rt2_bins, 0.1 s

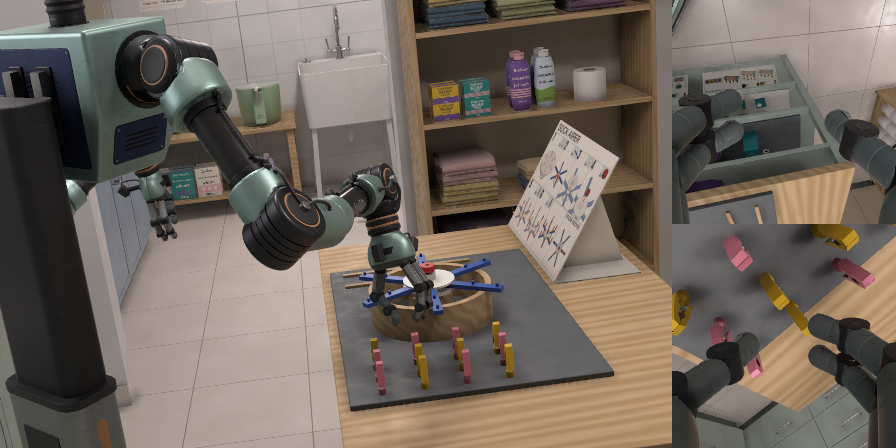R 300 -470 130, -16 -32 -93, 12 -95 30, 32, tips 0 -25 145, 12 24 146, -12 24 146. L 419 276 175, 25 0 -97, 79 58 20, 54, tips 0 36 145, 12 -35 147, -12 -35 146. Base. Camera -915 -1379 789, 72 62 -30, 62 -78 -12

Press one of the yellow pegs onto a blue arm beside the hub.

0 125 143 126 129 124 129 192 128 128 128 128 128 128 128 128 128 128 128 128 128 128 128 144 128 128 128 128 128 128 128 128 128 128 128 128
